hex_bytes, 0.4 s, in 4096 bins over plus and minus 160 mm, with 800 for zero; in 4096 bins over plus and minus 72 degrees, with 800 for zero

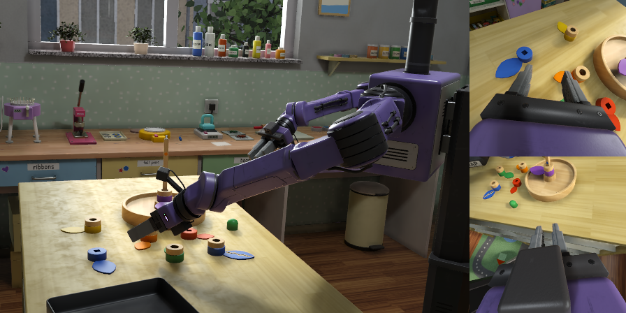R 87 402 1723, -62 58 -53, -65 0 76, 20. L -181 478 1256, -74 58 35, 42 -1 91, 59. Camera 543, 1 23 97, 100 -6 0

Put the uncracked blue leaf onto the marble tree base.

800800800800800800C948FC60EA9F91580673F5DF
